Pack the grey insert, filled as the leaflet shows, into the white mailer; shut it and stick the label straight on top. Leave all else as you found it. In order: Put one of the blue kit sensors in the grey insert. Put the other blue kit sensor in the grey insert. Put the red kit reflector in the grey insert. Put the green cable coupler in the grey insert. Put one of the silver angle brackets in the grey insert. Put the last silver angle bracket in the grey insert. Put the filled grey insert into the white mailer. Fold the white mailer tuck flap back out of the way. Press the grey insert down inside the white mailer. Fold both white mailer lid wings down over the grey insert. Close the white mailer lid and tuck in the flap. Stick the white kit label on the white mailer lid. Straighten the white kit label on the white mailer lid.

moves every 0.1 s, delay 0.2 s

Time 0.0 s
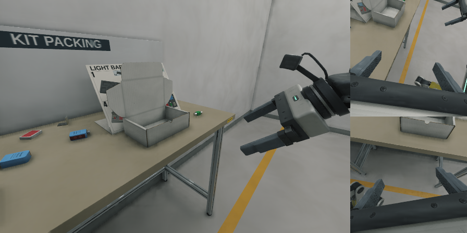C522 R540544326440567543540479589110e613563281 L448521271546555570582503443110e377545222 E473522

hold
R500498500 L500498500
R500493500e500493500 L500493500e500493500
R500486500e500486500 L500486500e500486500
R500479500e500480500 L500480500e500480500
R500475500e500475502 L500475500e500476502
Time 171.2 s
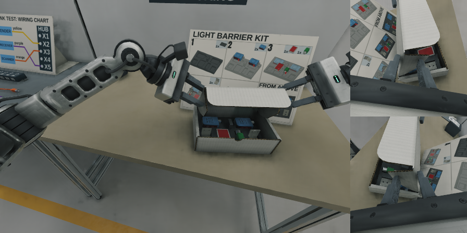C542 R570564331421557521480443580036e616559252 L519564333581558512471557423036e413559301 E510542

R502516489510496496500 L497516490511503502500
R504512491508497497500 L499514493509503502503
R516497490503500499500 L499509496
R527483487498503501492
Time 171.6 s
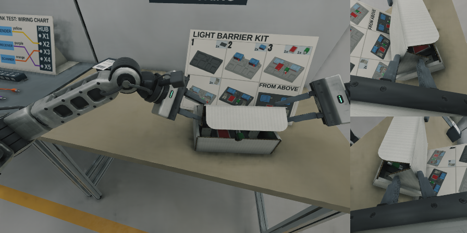C542 R571571326422557526473432568037e619562243 L518571328580557517465568435039e409562297 E510542

R521481484490511504500 L500500499500500500500
R508489483482518507489
R498494482477523509500
R495496482476525510490
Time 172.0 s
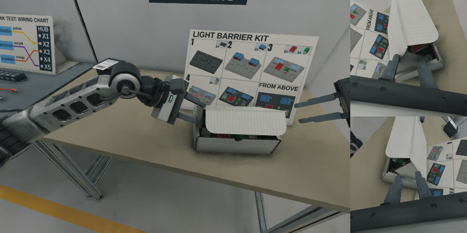C542 R579565319424557530487442580019e624557235 L518571328580557518465568436040e408562297 E510542

R494498481475526511500
R493498481475526513491
R491498482477525513500
R487499484480522511500
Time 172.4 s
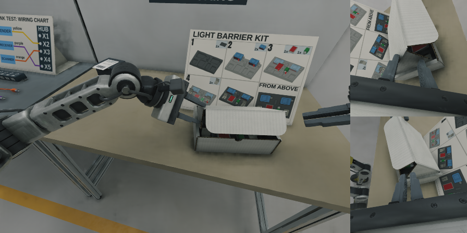C542 R577563311427557538528475593000e628547221 L518571328580557517465568436039e408562297 E510542

R474502490486515508500
R461505496493508504500
R453506500
R449506503
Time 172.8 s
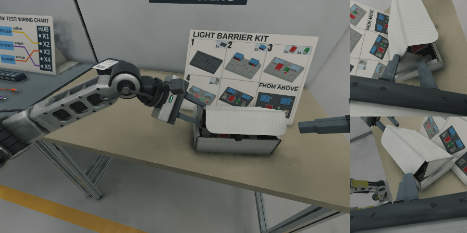C542 R566564307430558542551499586000e629541216 L518571328580557517465568436039e408562297 E510542

R448506505500500501500
R451505505
R469503503
hold
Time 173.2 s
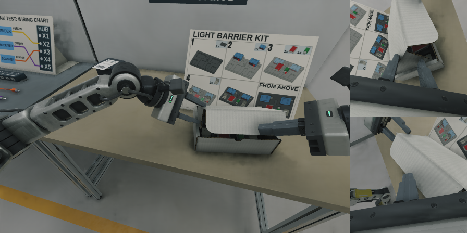C542 R544567308430557542552500586000e625555230 L518571328580557517465568436039e408562297 E510542

hold
hold
R501502503
R501505506 L500501499500499500500
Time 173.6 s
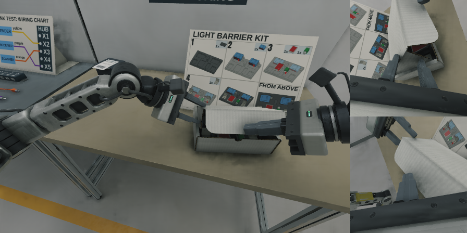C542 R541567308430557542552500586000e624557232 L518571328580557517465568436039e408562297 E510542

R501510507500502500500
R501515508500507500500
R502516511500513499500
R502516512500516500500e498503500
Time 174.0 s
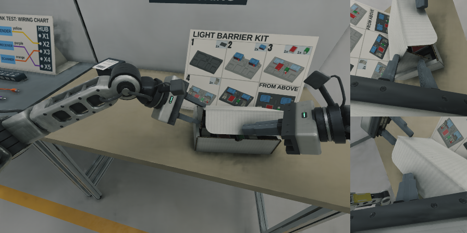C542 R542571311432557546556500583000e624559233 L518572328580557518466568436039e408562297 E510542

R501514510500514500500e498504501 L500501499501500501500
R501512506500510500500 L500503498503501501497
R501510503 L500504498505502501500
R501510502 L500506497506502501496
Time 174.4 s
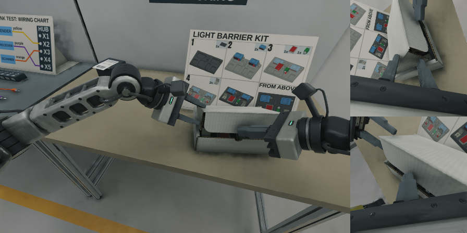C542 R542577315442557558571500571000e623560233 L518572327580557519465569437036e408563297 E510542

R501508501 L500506497507503502500
R500506500 L500506496507503502495
R500504499 L500507497507503502500
R500500497500499500500 L499508495506503502500
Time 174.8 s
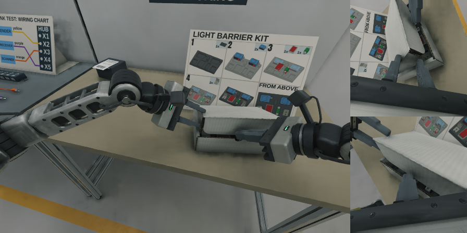C542 R542580315442557558571500570000e623561232 L517574326579557522461575446028e407563296 E510542

R500488493500497500500 L499506496504502502500
R499476491500495500500
R499471500500498500500
R500473511500502500500
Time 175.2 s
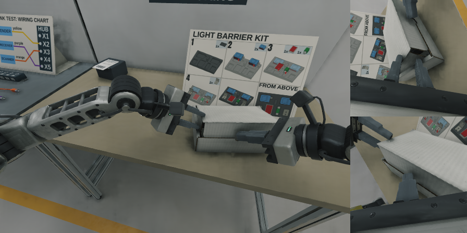C542 R542576313440557556568500573000e624559231 L517576325579557524459577452028e406564295 E510542

R501477518500503500500
R501484521500503500500
R501498524
R501510525
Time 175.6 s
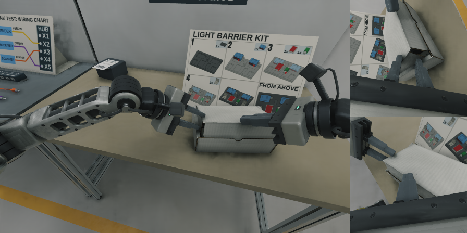C542 R542566319442558558571500571000e622559239 L517576325579557524459577452028e407564295 E510542

R501510516
hold
hold
R500500500
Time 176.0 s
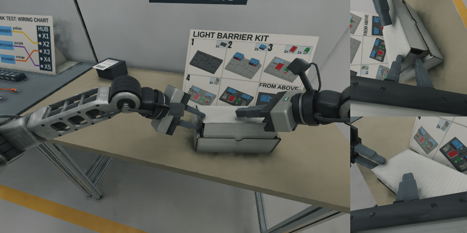C542 R543569326443558558571500570000e619562243 L517576325579557523458577452028e406564295 E510542

R500501500 L499500499500500500503
R500504501500499500500 L494496497500499500500
R500506501500498500500 L487490495500498500500
R500506500500498500500 L479484492
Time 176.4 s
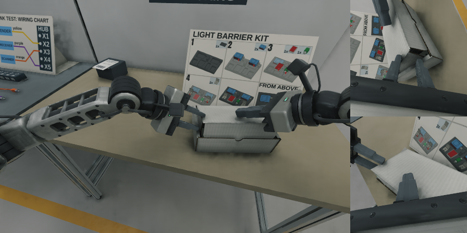C542 R543570326442557558571500571000e619562243 L516576324579557524459577452031e406563294 E510542

R500506498 L474480491500499500500
R500509496 L474480492
R500512495 L478483493
R500514494 L487490496
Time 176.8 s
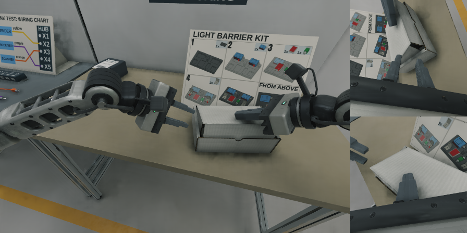C542 R543572326441557557570500572000e619563242 L506568321578557525460577451031e396558290 E510542

R500515495
R500515495 L500500500
R500514497
R500511498
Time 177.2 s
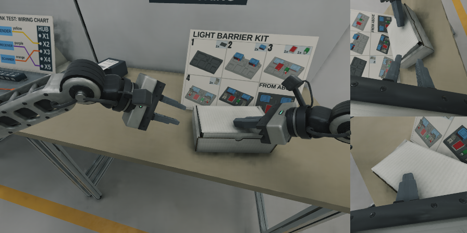C542 R543578324441557557570500572000e620564239 L503565320578557525460577451031e393556288 E510542

R500508499
R500505499
hold
hold
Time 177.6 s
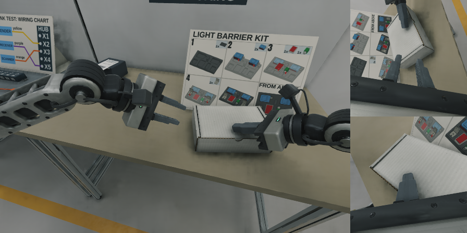C542 R543581323441557557570500572000e620565237 L503566320578557525460577451031e393556288 E510542

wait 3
L501500501
hold
L500500501
hold
hold
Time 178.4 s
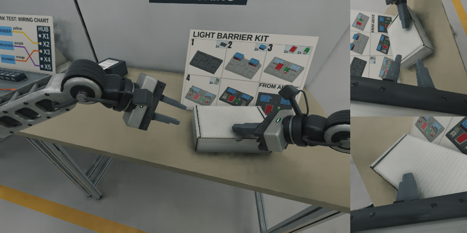C542 R543581323441557557570500572000e620565237 L503566320578557525460577451031e394556288 E510542

R501486502
R503472505501501499519
R510468514505505496500
R517473524508508493534
R522476531509510491500
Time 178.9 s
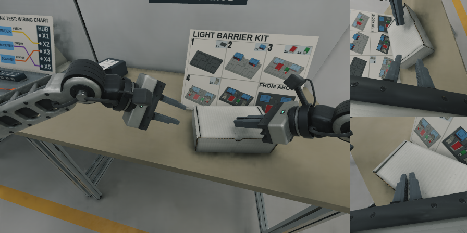C542 R545573326445557560572496570019e620563240 L503566320578557525460577451031e394556288 E510542

R525477534510512490520
R526478535509512489500
R525480532508512488500
R516487520505508492500
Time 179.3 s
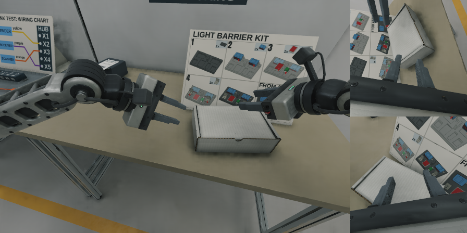C542 R555563340464555575580476556059e618561248 L503566320578557525460577451031e394556288 E510542

hold
hold
hold
hold
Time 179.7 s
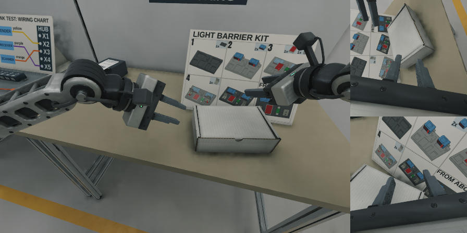C542 R559559345473553580581468549059e617560251 L503566320578557525460577451031e394556288 E510542

hold
B500500502
B502500509
B504500519
B506500529
R499500501 L499500500 B507500539
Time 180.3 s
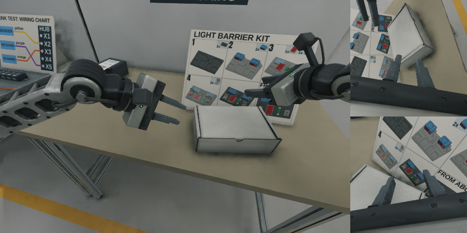C542 R559559345473553580581468549059e616560253 L503565320578557525460577451031e393556287 E510542

B509501548
R499500501 B511501556
B512501563
R499500500 B513500569
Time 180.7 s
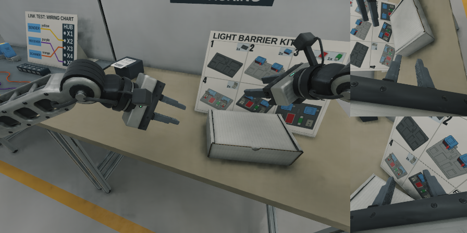C542 R559559345473553580581468549059e616560255 L503565320578557525460577451031e392556286 E510542

L499500500 B514501573
B515501577
R499500501500499500500 B515501580
B515501581
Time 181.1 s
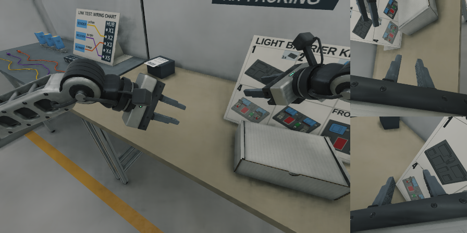C542 R558559345473553580581468549059e615560256 L502565320578557525460577451031e391556285 E510542

B515501580
B515501579
B515501577
B514501573
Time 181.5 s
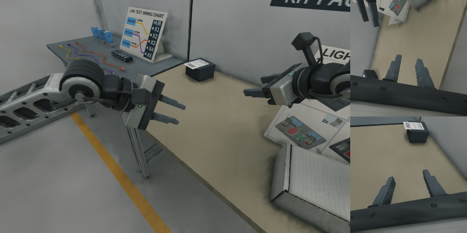C542 R558559345472554580581468549059e615560256 L502566320578557525460577451031e391556285 E510542

B513501567
R501500499 B512501560
B510501553
L501500500 B508500545
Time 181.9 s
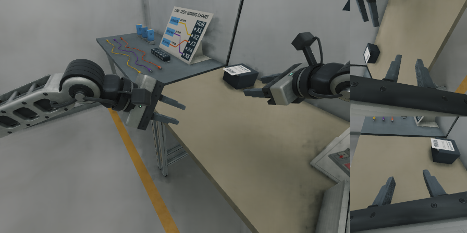C542 R558559345472554580581468549059e616560255 L502566320578557525460577451031e392556286 E510542

B507500536
R501500499 B505500527
R501500500500501500500 B503500517
R501499499 L501500499
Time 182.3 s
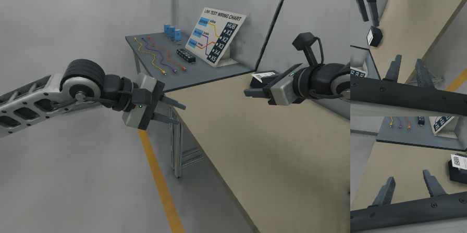C542 R558559345472554580581468549059e616560253 L503566320578557525460577451031e393556287 E510542

hold
L501500500
hold
hold
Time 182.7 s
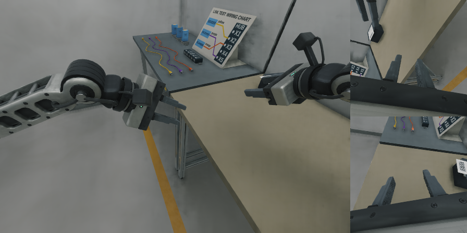C542 R559559345473554580581468549059e616560251 L503566320578557525460577451031e393556288 E510542

R513504517503506493500
R526509533505512486500
R530511540505515483500
R531511539504515482500
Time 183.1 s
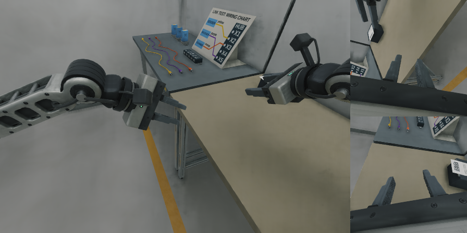C542 R564561352485553584581459540059e614561255 L503566320578557525460577451031e394556288 E510542

R531510538502515482500
R531510538500516481500
R531510537499516481500e478493529
R530511537497516482500e481476531
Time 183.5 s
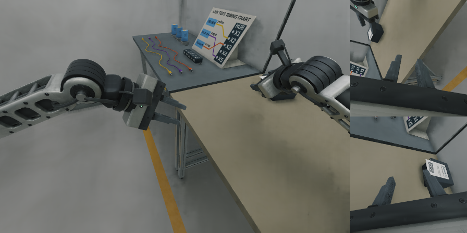C542 R577566369518550585574437522059e606561266 L503566320578557525460577451031e394556288 E510542

R531511536495516482500e479464534
R530508533494515483500e473466533
R519504520496510489500e479481520
Re491493508
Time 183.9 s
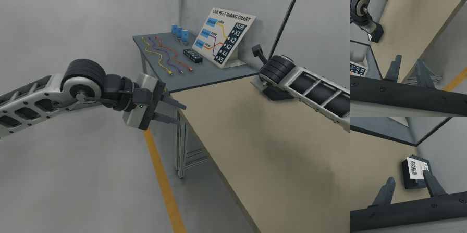C542 R590570384549546574559420511059e597549279 L503565320578557525460577451031e394556288 E510542

hold
hold
R508506509e497494503
R516511516e493490507
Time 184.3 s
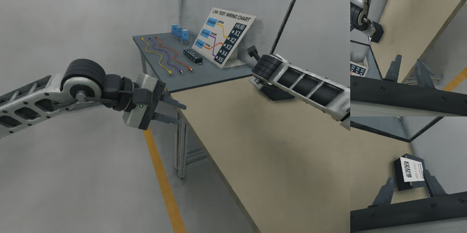C542 R592570385553545572556418510059e594548281 L503565320578557525460577451031e394556288 E510542

R519513519e490490508
R516512518500500500496e487492508
R513509515e486494508
R509507511e488496507
